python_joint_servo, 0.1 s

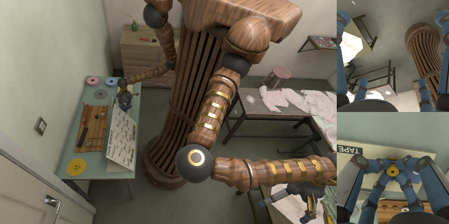R joints 3 -32 27 100 15 -72 -43, 198 -455 47, 0 0 -100, 98 19 0, 23, tips 0 -21 178, 20 0 178, -1 21 179, -22 1 178. L joints 14 83 87 125 -86 -97 21, 219 693 600, 0 0 -100, 94 -34 0, 195, tips 0 110 179, 110 0 179, 0 -110 179, -110 0 179. Torso joints 757. Base. Camera 734 451 1339, -48 -38 -79, -71 70 10
right.servo_j([0.059, -0.553, 0.477, 1.749, 0.260, -1.252, -0.745])
right.gripper.move(0.023)
right.move_thumb(0.000, -0.021, 0.178)
right.move_index(0.020, 0.000, 0.178)
right.move_middle(-0.001, 0.021, 0.179)
right.move_ring(-0.022, 0.001, 0.178)
left.servo_j([0.252, 1.440, 1.516, 2.189, -1.494, -1.692, 0.361])
left.gripper.move(0.195)
left.move_thumb(0.000, 0.110, 0.179)
left.move_index(0.110, 0.000, 0.179)
left.move_middle(0.000, -0.110, 0.179)
left.move_ring(-0.110, 0.000, 0.179)
torso.move(0.757)
base.move(0.000, 0.000, 0.000)

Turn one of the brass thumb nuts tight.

right.servo_j([-0.105, -0.602, 0.520, 1.750, 0.306, -1.222, -1.077])
right.gripper.move(0.027)
right.move_thumb(0.000, -0.024, 0.178)
right.move_index(0.023, 0.000, 0.178)
right.move_middle(-0.001, 0.023, 0.179)
right.move_ring(-0.025, 0.001, 0.178)
left.servo_j([0.251, 1.441, 1.515, 2.190, -1.496, -1.693, 0.360])
